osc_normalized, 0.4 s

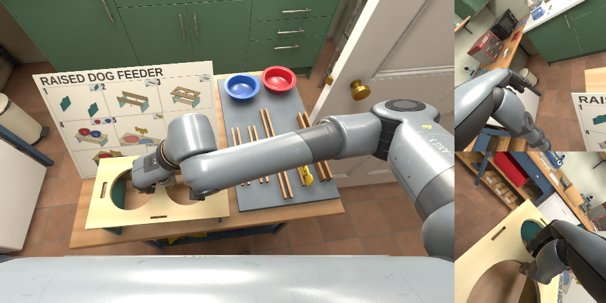R 316 163 117, 13 2 -99, -15 99 0, 16, tips 18 29 123, 25 62 124, 6 61 124, -13 37 59. L 468 500 333, 0 0 -100, -71 -70 0, 96, tips 17 13 122, 29 -106 123, 6 -107 125, -18 -107 121. Base. Head 0 60. Camera 117 0 624, 50 0 -86, 0 -100 0

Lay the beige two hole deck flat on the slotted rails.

[0.008, 0.013, -0.024, -0.006, -0.001, 0.036, 0.97, 0.000, 0.000, 0.000, 0.000, 0.000, 0.000, 0.000, 0.000, 0.000, 0.000, 0.000, 0.000, 0.000, 0.000, 0.000, 0.000, 0.000, 0.000, -1.00, 0.000, 0.000, 0.000, 0.000, 0.000, 0.000, 0.000, 0.000, 0.000, 0.000, 0.000, 0.000, 0.000, 0.000, 0.000, 0.000, 0.000]
